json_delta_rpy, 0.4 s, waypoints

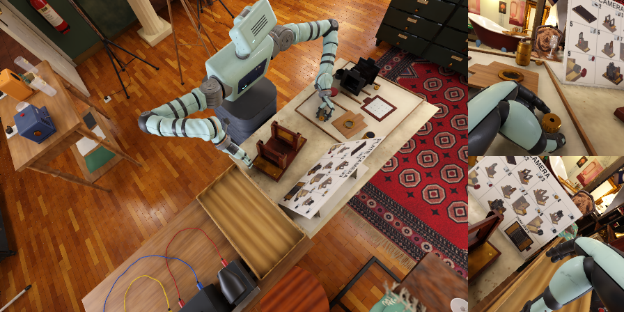R 458 -341 254, 0 0 -100, 99 17 0, 81, tips 13 -10 103, 18 89 104, 3 90 105. L 489 164 18, 14 -84 -52, -99 -16 0, 20, tips 12 -17 104, 13 -62 105, 5 -36 59. Base. Camera 800 -466 1037, -43 13 -89, 64 74 -20

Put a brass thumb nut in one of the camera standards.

{"right": {"position": {"x": -0.2, "y": 0.0, "z": 0.0}}, "left": {"position": {"x": 0.3, "y": -0.9, "z": 0.4}, "rotation": {"roll": 8.8, "pitch": 1.4, "yaw": -0.3}, "grip": 0.26, "thumb": {"thumb_x": 0.1, "thumb_y": 0.3, "thumb_z": 0.0}, "index": {"index_x": 0.0, "index_y": -0.3, "index_z": 0.0}, "middle": {"middle_x": 0.0, "middle_y": -0.7, "middle_z": 3.9}}, "base": {"forward": 0.0, "left": -0.2, "turn_left": 0.0}}
